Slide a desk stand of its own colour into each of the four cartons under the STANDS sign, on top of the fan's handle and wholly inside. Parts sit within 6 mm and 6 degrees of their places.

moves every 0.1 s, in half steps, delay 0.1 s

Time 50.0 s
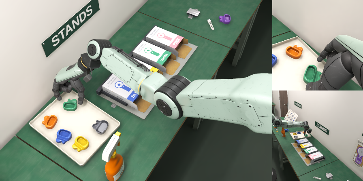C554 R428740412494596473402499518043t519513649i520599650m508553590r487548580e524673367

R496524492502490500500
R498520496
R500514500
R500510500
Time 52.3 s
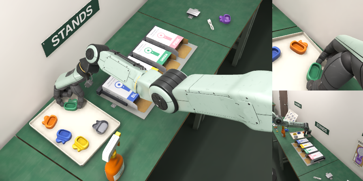C554 R428746411496597474401499512032t520519648i520588650m508552583r487549574e521669369

R500500500
R500488500m500500497r500501497
R502474500
R514460507500508500500m500501498r500501497
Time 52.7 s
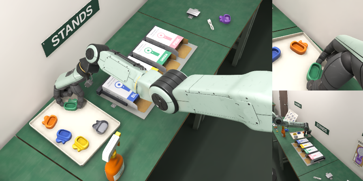C554 R428745411496597474401499512032t520519649i520588650m508552579r487550570e521670369

R527454515500516500500
R543458524500526500500
R557468533500534500500m500501499r499501499
R565478535500536500500
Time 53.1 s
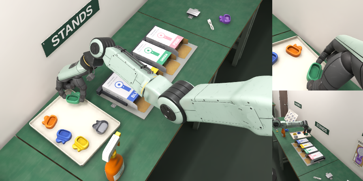C554 R433736414492597476403498524032t520519649i520588650m508553577r487551568e529678364

R564484537498536500500
R564492537498538500500
R564496537500538498500
R565496535500538498500
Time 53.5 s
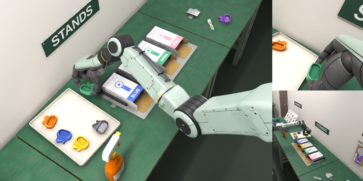C554 R447732422485597478413498550033t520519649i520588650m508554576r486551567e540687358

R565494535500538500500
R565496535500538500500
R562496537500538498500
R563496535500536498500
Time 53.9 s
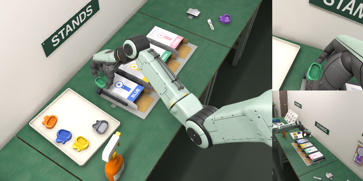C554 R461731430480596483432498573033t520519649i520588650m508554576r486551567e548693353

R565496535500536498500
R563496535500538500500
R563496535500538500500
R561496535502536498500t502517497
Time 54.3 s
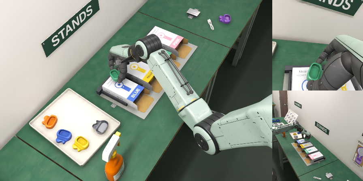C554 R475730438476596489455499589033t520519649i520588650m508554576r486551567e553696350

R561496535500538498500
R563496535500538498500
R563494535500536498500
R563496535500538498500
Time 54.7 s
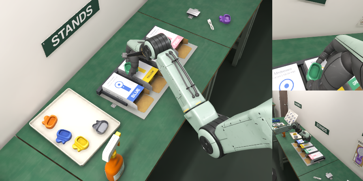C554 R488729446474596497482499598033t520519648i520589650m508554576r486551567e557697348

R563496535500538498500
R561496535500536498500
R561496535500538498500
R561498535502538498500
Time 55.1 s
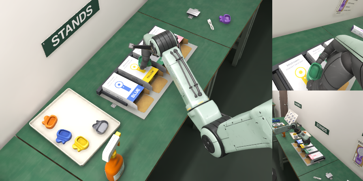C554 R502728454474597504511499599033t520519648i520589650m508554576r486551567e558697349

R559500535502536500500
R561506535500536500500
R559512533500536498500
R545518526500528498500
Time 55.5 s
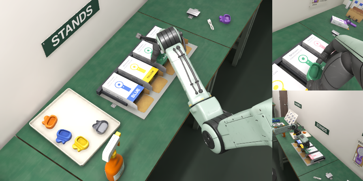C554 R516728462476596511538499592033t520519648i520589650m508554576r486551567e559696352

R529522517500520498500
R516522509500512498500
R506520504
R502514500
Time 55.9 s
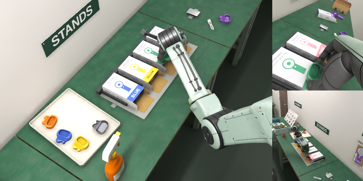C554 R523732467479597514553499585033t520519648i520589650m508554576r486551567e559695354

R500510500
hold
hold
hold
